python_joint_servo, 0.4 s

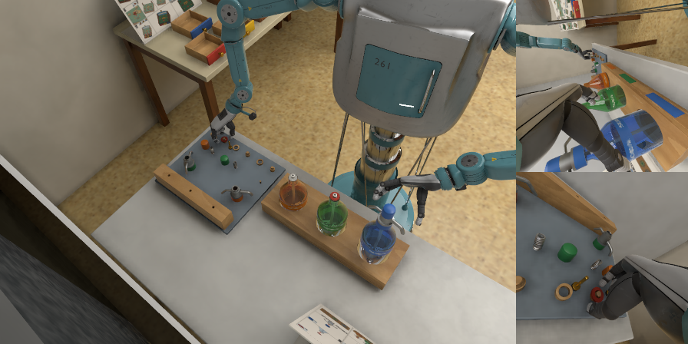R joints 44 75 -117 88 -21 -40 152, 259 -553 772, 3 -3 -100, 78 -63 4, 24, tips 15 20 125, 15 74 126, 6 43 74. L joints 49 60 -106 120 -52 -21 35, 353 133 914, 80 -16 -57, 20 98 0, 96, tips 15 20 119, 21 -113 120, 4 -114 121. Torso joints 422. Base. Camera 970 132 1896, -46 -35 -82, -50 86 -9
right.servo_j([0.760, 1.301, -2.043, 1.543, -0.369, -0.706, 2.657])
right.gripper.move(0.024)
right.move_thumb(0.015, 0.020, 0.125)
right.move_index(0.015, 0.074, 0.126)
right.move_middle(0.006, 0.043, 0.074)
left.servo_j([0.862, 1.043, -1.844, 2.094, -0.909, -0.374, 0.604])
left.gripper.move(0.096)
left.move_thumb(0.015, 0.020, 0.119)
left.move_index(0.021, -0.113, 0.120)
left.move_middle(0.004, -0.114, 0.121)
torso.move(0.422)
base.move(0.000, 0.000, 0.000)

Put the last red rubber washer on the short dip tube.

right.servo_j([0.760, 1.302, -2.043, 1.544, -0.367, -0.708, 2.655])
right.gripper.move(0.015)
right.move_thumb(0.015, 0.026, 0.124)
right.move_index(0.015, 0.068, 0.126)
left.move_thumb(0.016, 0.020, 0.120)
left.move_index(0.022, -0.113, 0.120)
left.move_middle(0.004, -0.113, 0.121)
